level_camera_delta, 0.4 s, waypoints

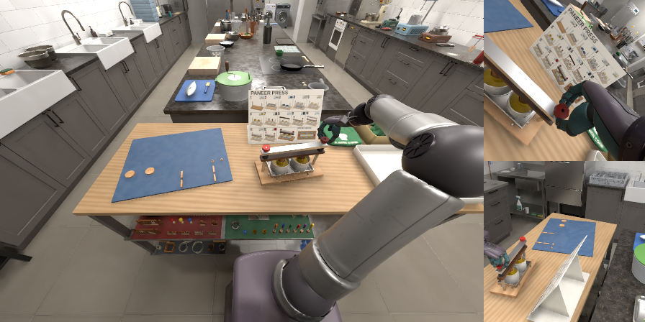R 371 469 555, 0 100 -1, -39 1 92, 27, tips 14 25 124, 23 67 125, 7 67 125, -10 43 56, -22 42 51. Base. Head 0 48. Camera 1511, 0 74 67, 100 0 0

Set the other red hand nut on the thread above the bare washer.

R499502497501597499485t504516496i499492498m500493497r500499500l501500500 B500500500
